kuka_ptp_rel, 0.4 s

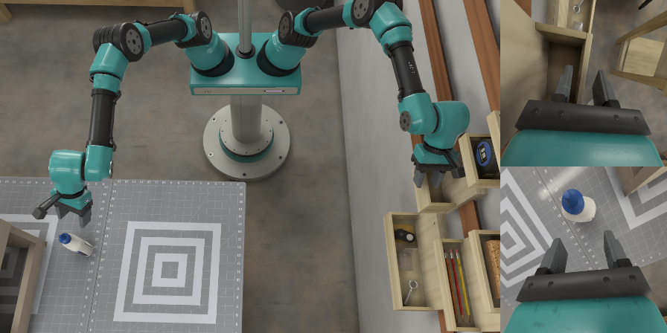R joints 7 40 63 -33 49 26, 803 -494 151, 46 -19 -87, -37 -93 0, 62. L joints 7 28 64 -15 53 -10, 738 494 256, 55 -1 -84, -3 -100 -1, 36. Camera 1121 9 1253, -39 1 -92, 1 100 0

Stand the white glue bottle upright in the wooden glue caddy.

L: PTP_REL {A1 -1.42, A2 -8.16, A3 10.32, A4 -1.43, A5 -1.70, A6 2.45}
